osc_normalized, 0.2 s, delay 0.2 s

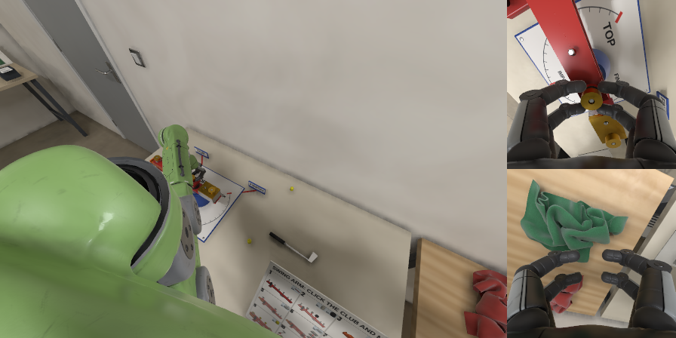R 227 -644 195, 0 0 -100, -31 95 0, 28, tips 18 -22 130, 18 22 130, -18 22 130, -18 -22 130. L 359 509 163, -1 0 -100, 91 -42 -1, 14, tips 19 15 130, 18 -15 131, -18 -15 131, -18 15 130. Base. Camera 96 38 849, 52 31 -79, 51 -86 0

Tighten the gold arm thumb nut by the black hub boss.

[0.000, 0.000, 0.000, 0.000, 0.000, 0.000, 0.55, 0.000, 0.000, 0.000, 0.000, 0.000, 0.000, 0.000, 0.000, 0.000, 0.000, 0.000, 0.000, 0.000, 0.000, 0.000, 0.000, 0.000, 0.000, 0.77, 0.000, 0.000, 0.000, 0.000, 0.000, 0.000, 0.000, 0.000, 0.000, 0.000, 0.000, 0.000, 0.000, 0.000, 0.000]
